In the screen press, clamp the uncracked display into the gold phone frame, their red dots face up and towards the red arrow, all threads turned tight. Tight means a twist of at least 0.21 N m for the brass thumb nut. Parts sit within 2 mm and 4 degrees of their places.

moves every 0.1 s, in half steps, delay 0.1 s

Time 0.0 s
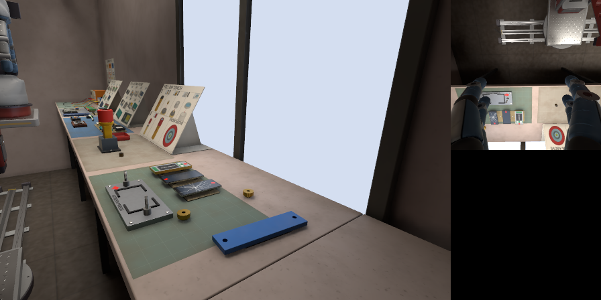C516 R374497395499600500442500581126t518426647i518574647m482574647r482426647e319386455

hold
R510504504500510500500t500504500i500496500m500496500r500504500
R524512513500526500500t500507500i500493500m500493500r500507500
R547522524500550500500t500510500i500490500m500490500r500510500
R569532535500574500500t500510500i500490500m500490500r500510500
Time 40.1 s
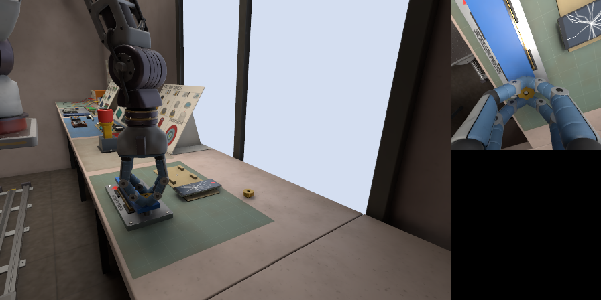C516 R461560367500600500599500511000t519497646i518504646m482507646r482495645e417416384

R497500500500624500500
R497502500500624500500
R497500500500624500500
R497500500500624500500
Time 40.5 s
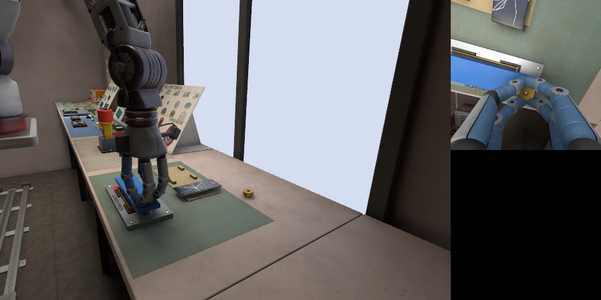C516 R461560367500600500564500423000t519497645i518504646m482507646r482495645e417416384

R497502500500626500500
R497500500500626500500
R497500500500624500500
R497500500500624500500
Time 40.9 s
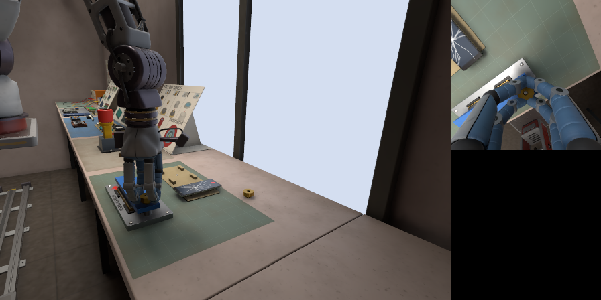C516 R461560367500600500480500402000t519497646i518503646m482507646r482495645e417416384

R499500501500624500500
R499500501500624500500
R499500501500624500500
R499500501500624500500
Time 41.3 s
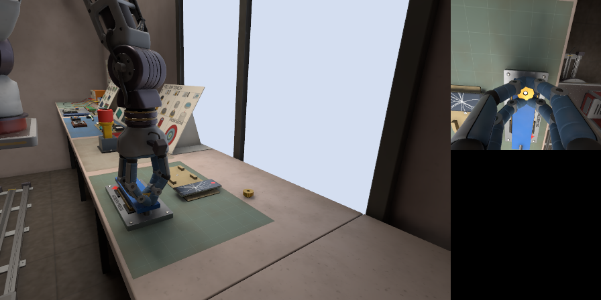C516 R461560367500600500412500453000t519497646i518503646m482506646r482495646e417416384

R499500501500616500500
R500500500500576500500
hold
R500500500
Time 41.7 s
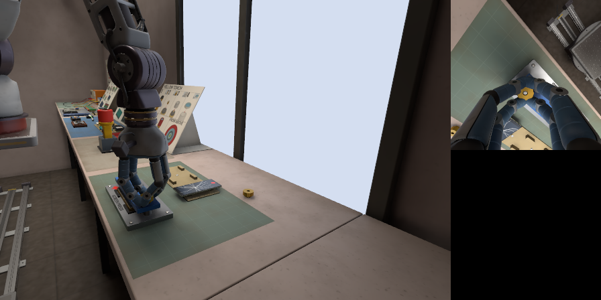C516 R461560367500600500402500517000t519497646i518503646m482506646r482494646e417416384

hold
Ri500489495r500512495
Rt499503498i500495497m500493497r500506497
R500500500500496500500t499493500i500505499m500503499r500497499
R500500500500490500500t499487501i500513501m500509501r500490501
R500500500500476500500t499486501i500514501m500510501r500489501
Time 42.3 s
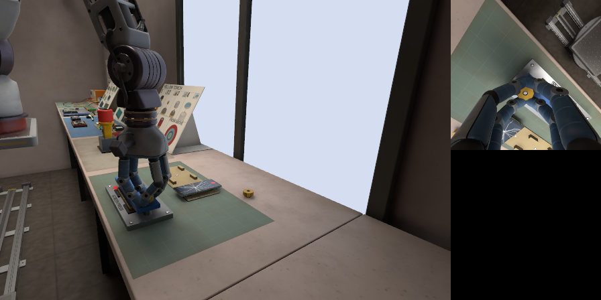C516 R460560367500600500401500516000t519494645i518505645m482507645r482493645e417416384

R500500500500438500500t499489502i500513502m500510502r500489502
R500500500500400500500t500495501i500506501m500505501
R500500500500380500500t501500500i500501500m500501500r500499500
R500500500500376500500t500502500
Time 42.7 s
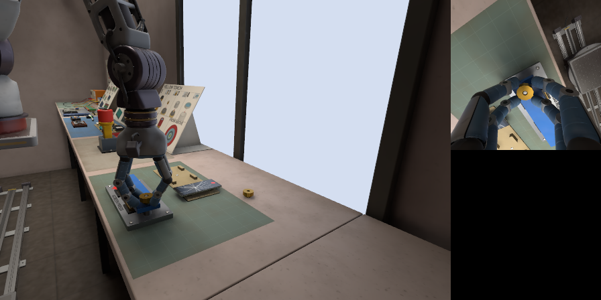C516 R460560367500600500406500465021t518481647i518518647m482517647r482482647e417416384

R500500500500376500500
R500500500500376500500t500501500i500499500r500501500
R500500500500374500500
R500502500500374500500
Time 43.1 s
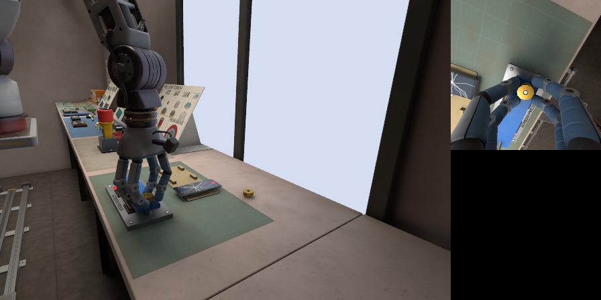C516 R460560367500600500468500405018t518483647i518517646m482517647r482483647e417416384

R500502500501374501500
R500500500501374501500
R500500500500374500500
R500500500500376500500
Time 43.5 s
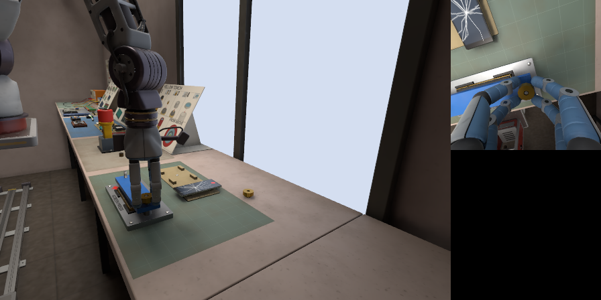C516 R461560367499600500555500416017t519484647i518517646m482517647r482483647e417416384

R500500500500376500500
R500500500500374500500
R500500500500374500500
R500500500501374501500
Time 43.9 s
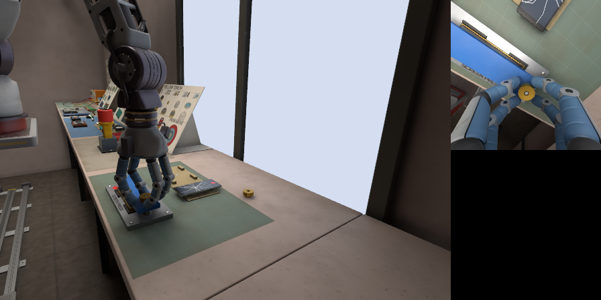C516 R460560367500600499600500490017t519484647i518517646m482517647r482483647e417416385

R500500500501376501500
R500500500500376500500
R500500500500374500500
R500500500500374500500
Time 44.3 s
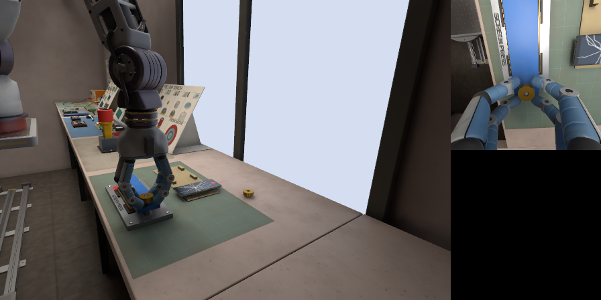C516 R460560367500600500570501571017t519484647i518517646m482517647r482483647e417416384

R500502500501374501500
R500502500501374501500
R500500500500376500500
R500500500500376500500
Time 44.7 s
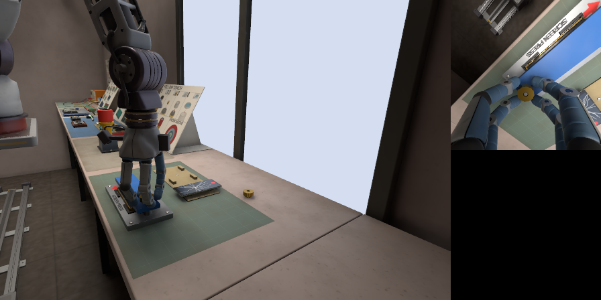C516 R461560367499600500487500599017t519484647i518517646m482517647r482483647e417417384

R500500500500374500500
R500500500500382500500
R499500499500424500500
R500500500500470500500
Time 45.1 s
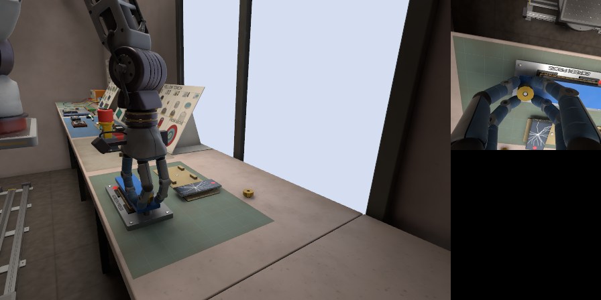C516 R460560367499600499418500557017t519484647i518517646m482517647r482483647e417416384

hold
hold
Rt500502500i500499500m500498500r500502500
Rt500506500i500495500m500495500r500505500
R500500500500502500500m500495500r500505500
